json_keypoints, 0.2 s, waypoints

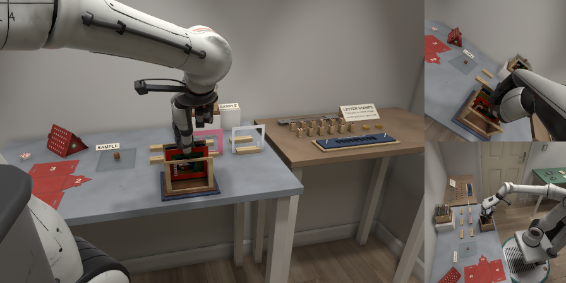R 440 -182 123, 7 1 -100, 100 6 7, 0, tips 21 57 176, 34 75 178, 9 74 178, -15 61 79, -31 60 72. Base. Camera -224 -147 450, 89 -14 -43, -16 -99 -2
{"arm": {"points": [430.9, -183.1, 242.8, 429.6, -182.6, 122.4, 449.5, -181.4, 123.9], "thumb": [21.2, 56.7, 176.3], "index": [33.5, 75.3, 177.9], "middle": [8.8, 74.5, 177.7], "ring": [-14.7, 60.9, 79.1], "little": [-31.3, 59.7, 71.8]}, "base": [0.0, 0.0, 0.000]}

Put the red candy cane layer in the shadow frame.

{"arm": {"points": [430.9, -183.6, 241.0, 429.7, -183.2, 120.6, 449.6, -182.0, 122.1], "thumb": [22.2, 67.2, 173.0], "index": [32.5, 70.5, 176.2], "middle": [8.1, 69.1, 175.4], "ring": [-15.1, 61.4, 78.8], "little": [-30.6, 59.6, 71.7]}, "base": [0.1, 0.0, 0.000]}
